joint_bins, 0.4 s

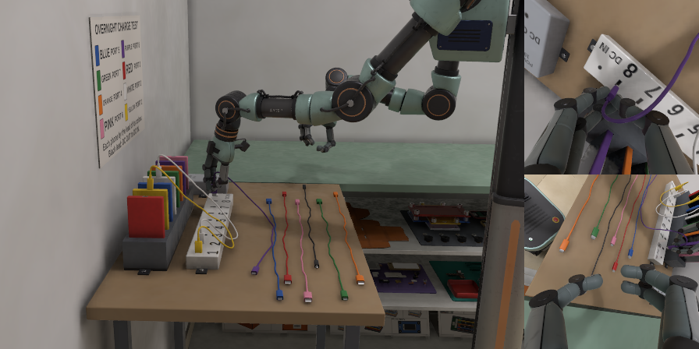R joints 0 6 103 43 -92 -43, 447 -123 998, 13 61 -78, 61 57 54, 22, tips 0 -20 130, 12 19 131, -12 19 131. L joints 32 -5 56 1 -70 -36, 652 164 940, 30 -11 -95, -75 59 -30, 0, tips 0 7 144, 12 -10 147, -12 1 145. Torso joints 908. Base. Camera 35 1545 1398, 31 -91 -27, -94 -33 1

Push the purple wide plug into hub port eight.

128 128 128 128 128 128 44 128 128 128 128 128 128 128 128 128 128 128 123 126 133 128 0 128 128 128 128 128 128 128 128 128 128 128 128 128
